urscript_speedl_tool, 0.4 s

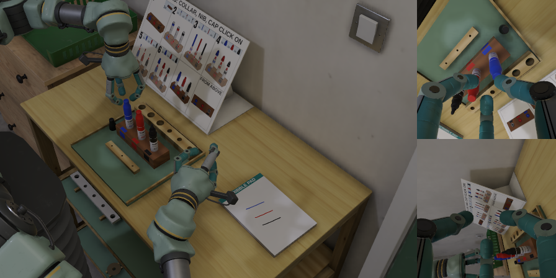R 1 857 768, 28 16 95, -52 85 2, 39, tips 0 -28 146, 24 14 146, -24 14 146. L -217 888 1008, 0 100 0, -44 0 90, 23, tips 0 20 146, 17 -10 146, -17 -9 146. Base. Camera 1065, 0 72 69, 100 -1 0

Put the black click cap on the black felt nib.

speedl(in_tool([-0.002, 0.000, 0.000, 0.00, 0.00, 0.00]), a=5) # right
rq_move(184) # right
set_thumb([0.000, 0.000, 0.000]) # right
set_index([0.000, 0.000, 0.000]) # right
set_middle([0.000, 0.000, 0.000]) # right
speedl(in_tool([0.051, 0.134, 0.047, 0.01, 0.00, -0.85]), a=5) # left
rq_move(210) # left
set_thumb([0.000, 0.002, 0.002]) # left
set_index([0.000, 0.000, 0.000]) # left
set_middle([-0.003, -0.003, 0.000]) # left
set_base([0.000, 0.000, 0.000])
